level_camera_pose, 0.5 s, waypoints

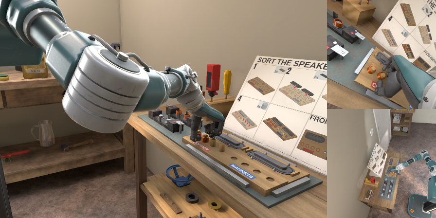R 130 307 699, 1 100 0, 88 -1 48, 19, tips 17 23 106, 17 71 108, 7 44 69, -10 41 61, -22 40 54. Base. Camera 334, 0 28 96, 100 0 0
R533577425501600500588499548019t500500500i500500500m500500500r500500500l500500500 B500500500

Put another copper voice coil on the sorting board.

R531568435501600500588499548020i500501500m500500504r500500504l500500505
